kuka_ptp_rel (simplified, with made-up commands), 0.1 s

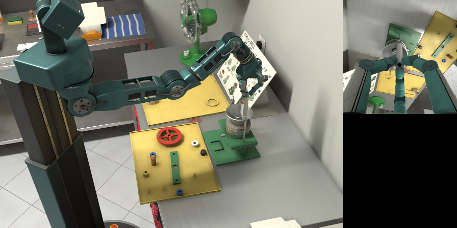R joints -48 76 49 -13 -86 -163, 531 458 358, 1 0 -100, -89 -46 -1, 12, tips 0 -14 151, 11 6 152, -13 8 152. Torso joints 733. Base. Camera 889 -826 1356, -37 67 -64, 89 45 -4

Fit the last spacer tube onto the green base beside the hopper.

PTP_REL {A1 0.41, A2 -0.16, A3 -0.15, A4 0.27, A5 0.37, A6 -0.25}
GRIP(0.0)
